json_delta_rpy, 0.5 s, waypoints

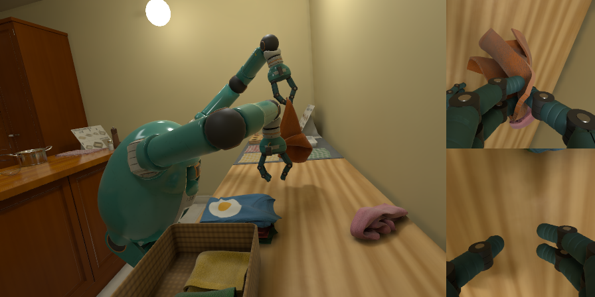R 477 -53 880, 0 9 -100, -100 9 1, 32, tips 0 -25 146, 12 24 146, -12 24 147. L 543 119 1131, 22 -7 -97, 96 20 21, 0, tips 0 9 146, 12 -4 147, -12 -3 147. Base. Camera 512 -887 1156, -24 95 -18, 97 22 -12

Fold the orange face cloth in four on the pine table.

{"right": {"position": {"x": -0.2, "y": -0.1, "z": -0.2}, "thumb": {"thumb_x": 0.0, "thumb_y": -0.3, "thumb_z": -0.3}, "index": {"index_x": 0.0, "index_y": -0.2, "index_z": 0.0}, "middle": {"middle_x": 0.0, "middle_y": 0.1, "middle_z": 0.1}}, "left": {"position": {"x": 4.1, "y": 0.3, "z": 18.0}, "rotation": {"roll": -0.6, "pitch": -0.1, "yaw": 7.7}, "thumb": {"thumb_x": 0.0, "thumb_y": -18.7, "thumb_z": -9.4}, "index": {"index_x": 0.0, "index_y": 13.8, "index_z": -6.6}, "middle": {"middle_x": 0.0, "middle_y": 13.6, "middle_z": -6.6}}, "base": {"forward": -0.1, "left": 0.1, "turn_left": 0.0}}
